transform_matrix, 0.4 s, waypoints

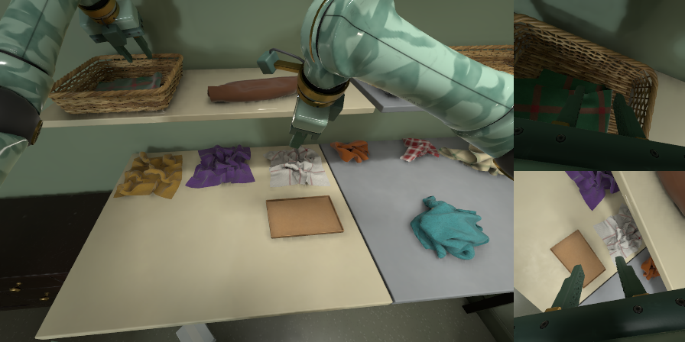R 489 -42 1169, 42 9 -90, 90 -16 40, 46. L 696 383 1241, 55 6 -83, 28 -96 11, 42. Base. Head 6 46. Camera 135 8 1409, 69 7 -72, 10 -99 0
right matrix: 0.107 0.901 0.420 0.489 0.983 -0.159 0.090 -0.042 0.147 0.403 -0.903 1.169; gripper: 0.046
left matrix: 0.786 0.275 0.553 0.696 0.290 -0.955 0.063 0.383 0.546 0.110 -0.830 1.241; gripper: 0.042
base: 0.000 0.000 0.000
head: 0.101 0.800

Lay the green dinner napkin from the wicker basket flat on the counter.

right matrix: 0.107 0.901 0.420 0.489 0.983 -0.159 0.089 -0.041 0.147 0.403 -0.903 1.169
left matrix: 0.808 0.281 0.517 0.704 0.244 -0.960 0.139 0.446 0.536 0.014 -0.844 1.217
